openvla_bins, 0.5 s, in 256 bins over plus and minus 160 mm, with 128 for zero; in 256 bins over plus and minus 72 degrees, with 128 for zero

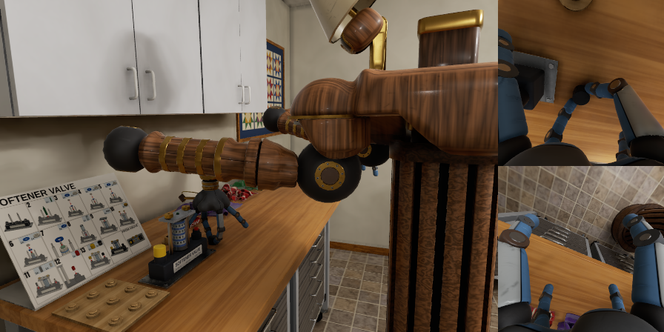R 499 21 1584, 3 99 15, -70 13 -71, 195, tips 0 -110 179, 109 0 179, 0 109 179, -109 0 179. L -131 257 1196, 3 99 15, -56 -11 82, 30, tips 0 24 178, 142 0 161, 0 -25 178, -143 0 160. Base. Camera 1411, -3 -99 -15

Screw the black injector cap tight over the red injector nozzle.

128 128 128 128 128 128 255 128 128 128 128 128 128 128 128 128 128 128 128 122 105 118 128 128 128 19 128 128 128 119 128 134 128 129 127 138 128 134 128 128 128
